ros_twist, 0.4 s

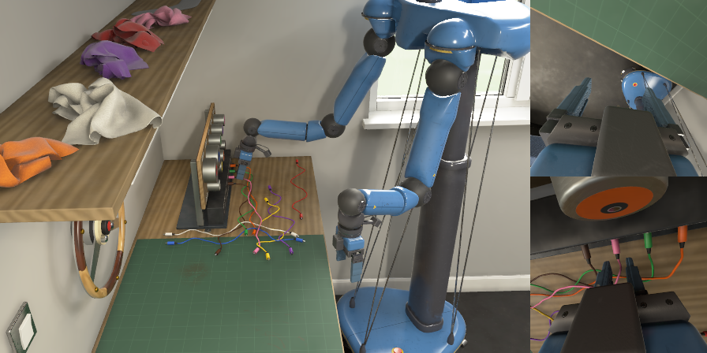R 586 -402 911, 27 -8 -96, -27 -96 0, 27. L 440 386 981, 0 0 -100, 0 -100 0, 94. Base. Camera 970 1509 1958, -22 -85 -48, -96 27 -3

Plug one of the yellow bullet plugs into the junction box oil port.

right_twist: {linear: {x: -0.086, y: 0.094, z: 0.054}, angular: {x: 0.00, y: 0.00, z: -0.80}}
right_gripper: {position: 0.027}
left_twist: {linear: {x: 0.000, y: 0.000, z: 0.000}, angular: {x: 0.00, y: 0.00, z: 0.00}}
left_gripper: {position: 0.094}
cmd_vel: {linear: {x: 0.000, y: 0.000}, angular: {z: 0.000}}
